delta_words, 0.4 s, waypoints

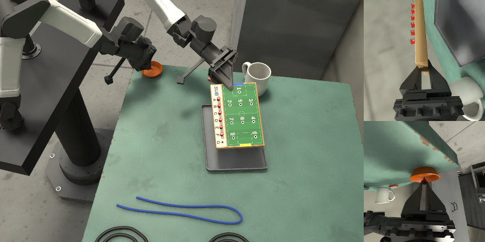R -117 873 860, 57 69 44, -51 -12 85, 9. L 151 779 676, 68 20 -71, 2 96 29, 18. Camera 1714, 1 81 58, 100 -1 0

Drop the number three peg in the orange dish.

R down 2 close 4 L up 2 tipaway 0 close 10
